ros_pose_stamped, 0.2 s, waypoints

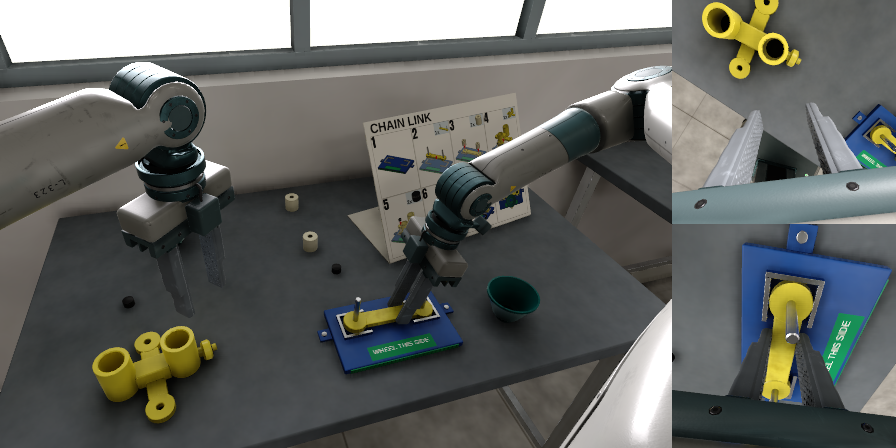R 470 -179 30, 10 28 -95, -94 33 0, 28. L 543 143 207, 0 0 -100, 43 -90 0, 51. Camera 116 246 638, 63 -48 -61, -59 -81 3
right_pose: {position: {x: 0.4704, y: -0.1791, z: 0.0298}, orientation: {x: -0.573, y: 0.805, z: 0.088, w: 0.123}}
right_gripper: {position: 0.0283}
left_pose: {position: {x: 0.5426, y: 0.1431, z: 0.2073}, orientation: {x: 0.975, y: 0.222, z: 0.000, w: 0.000}}
left_gripper: {position: 0.0506}

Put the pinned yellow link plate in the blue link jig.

right_pose: {position: {x: 0.4683, y: -0.1800, z: 0.0254}, orientation: {x: -0.573, y: 0.807, z: 0.081, w: 0.114}}
right_gripper: {position: 0.0003}
left_pose: {position: {x: 0.5426, y: 0.1433, z: 0.2075}, orientation: {x: 0.975, y: 0.222, z: 0.000, w: 0.000}}
